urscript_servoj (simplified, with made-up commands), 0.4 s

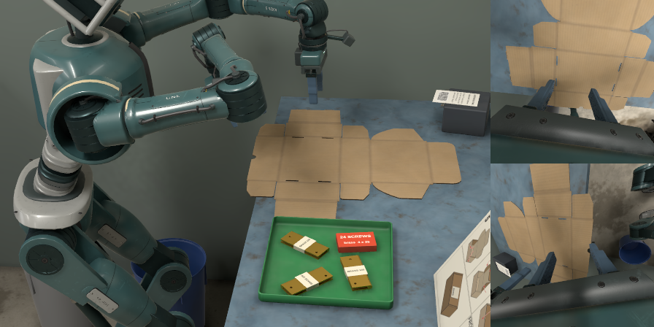R joints 101 12 -87 115 -99 98 11, 380 15 162, 39 -4 -92, -92 -4 -39, 64. L joints 100 23 -91 73 -84 92 -149, 558 114 160, 5 -2 -100, -32 -95 0, 66. Torso joints 313. Base. Camera 268 -1706 1040, 5 86 -51, 100 -8 -4
right: servoj([1.7674, 0.2066, -1.5181, 2.0118, -1.7362, 1.7032, 0.1856])
right: rq_move(106)
left: servoj([1.7436, 0.4047, -1.5950, 1.2666, -1.4594, 1.6127, -2.5988])
left: rq_move(102)
set_torso([0.313])
set_base([0.000, 0.000, 0.0000])

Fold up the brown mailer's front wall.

right: servoj([1.8349, 0.0240, -1.5753, 1.8486, -1.7186, 1.6987, 0.4367])
left: servoj([1.7391, 0.4314, -1.5966, 1.2458, -1.4740, 1.6045, -2.6911])
set_base([0.000, 0.000, -0.0001])
